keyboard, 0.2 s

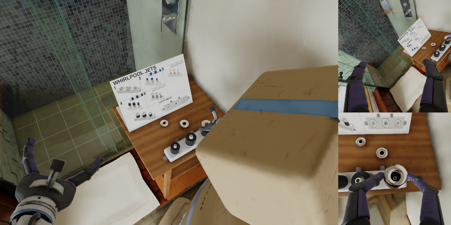R 217 916 559, -24 84 49, 90 -1 44, 51, tips 0 -32 145, 0 36 146. L -217 453 197, -12 49 87, 90 42 -12, 126, tips 0 75 146, 0 -74 147. Base. Camera 1036, 2 82 57, 100 -3 0

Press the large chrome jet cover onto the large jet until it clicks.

R> a27 r1 s19 q8 x15
